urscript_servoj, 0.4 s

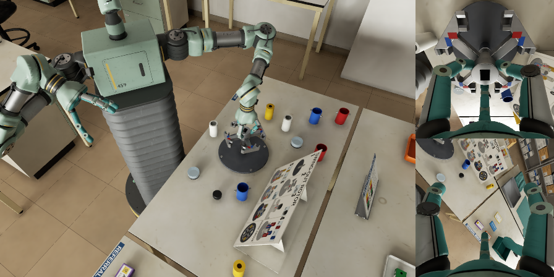R joints 83 43 -30 141 -124 113 -106, 384 -102 523, 48 61 -63, 87 -39 29, 142, tips 0 -82 147, 71 41 147, -71 41 147. L joints 76 86 -97 126 102 -88 -42, 315 422 162, 0 0 -100, 35 94 0, 42, tips 0 30 145, 25 -15 145, -25 -14 145. Torso joints 475. Base. Camera 1075 33 1159, -61 17 -78, 32 95 -4
servoj([1.4426, 0.7448, -0.5172, 2.4528, -2.1579, 1.9775, -1.8441]) # right
rq_move(0) # right
set_thumb([0.000, -0.082, 0.147]) # right
set_index([0.071, 0.041, 0.147]) # right
set_middle([-0.071, 0.041, 0.147]) # right
servoj([1.3288, 1.4960, -1.6898, 2.2018, 1.7820, -1.5312, -0.7395]) # left
rq_move(179) # left
set_thumb([0.000, 0.030, 0.145]) # left
set_index([0.025, -0.015, 0.145]) # left
set_middle([-0.025, -0.014, 0.145]) # left
set_torso([0.475])
set_base([0.000, 0.000, 0.0000])

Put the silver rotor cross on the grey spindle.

servoj([1.4417, 0.7460, -0.5156, 2.4538, -2.1568, 1.9772, -1.8442]) # right
servoj([1.3187, 1.4931, -1.6925, 2.1985, 1.7678, -1.5190, -0.7419]) # left
rq_move(206) # left
set_thumb([0.000, -0.003, 0.128]) # left
set_index([-0.012, 0.010, 0.116]) # left
set_middle([0.012, 0.010, 0.117]) # left
